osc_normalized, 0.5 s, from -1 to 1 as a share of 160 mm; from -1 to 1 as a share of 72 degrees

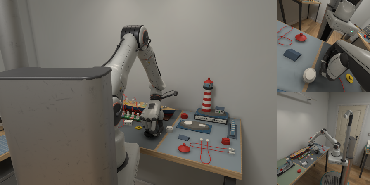R 468 -183 -4, -10 -19 -98, -91 41 1, 0, tips 25 53 153, 27 79 156, 9 61 96, -14 57 86, -30 57 78. Base. Camera -491 -192 534, 95 11 -29, 11 -99 -2

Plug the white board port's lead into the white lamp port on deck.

[-0.003, -0.001, 0.010, 0.000, 0.000, 0.000, 0.99, -0.006, -0.006, 0.000, -0.006, 0.006, 0.001, 0.000, 0.013, -0.006, -0.005, 0.010, -0.012, -0.004, 0.005, -0.009, 0.000, 0.000, 0.000]
